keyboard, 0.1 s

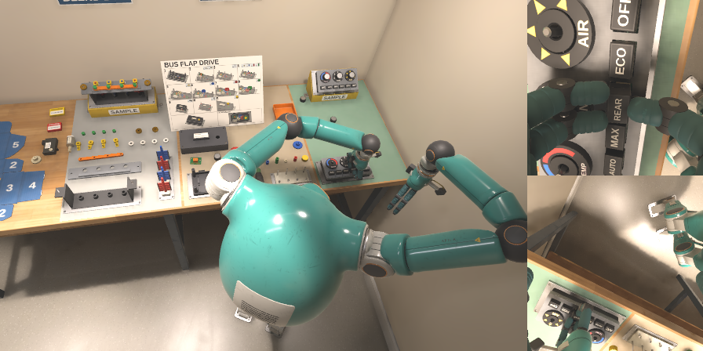R 554 972 588, 0 100 0, -70 0 -71, 126, tips 0 -75 146, 12 74 147, -12 74 147. L 468 1171 823, 6 98 20, 19 19 -96, 12, tips 0 17 129, 12 -12 130, -12 -12 130. Base. Camera 1217, 7 83 55, 100 -8 0

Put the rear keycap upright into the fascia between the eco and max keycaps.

L> f1 j1 x12
